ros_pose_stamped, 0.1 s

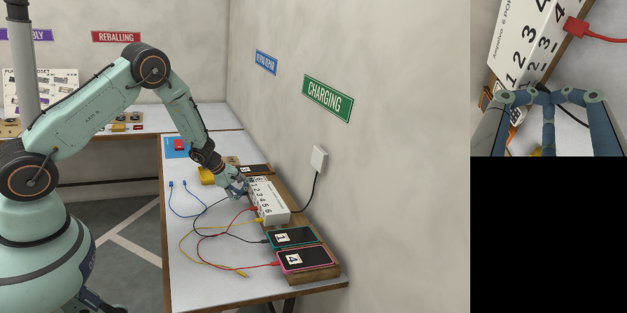R 571 210 51, 60 1 -80, -80 1 -60, 1, tips 0 -6 131, 8 5 133, -9 5 133. Base. Camera 298 -700 708, 23 86 -46, 97 -23 5
pose: {position: {x: 0.5706, y: 0.2099, z: 0.0510}, orientation: {x: -0.666, y: 0.674, z: -0.221, w: 0.230}}
gripper: {position: 0.0007}
thumb: {thumb_x: 0.0000, thumb_y: -0.0059, thumb_z: 0.1313}
index: {index_x: 0.0077, index_y: 0.0051, index_z: 0.1331}
middle: {middle_x: -0.0085, middle_y: 0.0051, middle_z: 0.1331}
base: {forward: 0.0000, left: 0.0000, turn_left: 0.000}

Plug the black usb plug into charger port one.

pose: {position: {x: 0.5797, y: 0.2101, z: 0.0510}, orientation: {x: -0.666, y: 0.674, z: -0.222, w: 0.231}}
gripper: {position: 0.0005}
thumb: {thumb_x: 0.0000, thumb_y: -0.0045, thumb_z: 0.1305}
index: {index_x: 0.0025, index_y: 0.0016, index_z: 0.1295}
middle: {middle_x: -0.0033, middle_y: 0.0018, middle_z: 0.1295}
base: {forward: 0.0000, left: 0.0001, turn_left: 0.000}
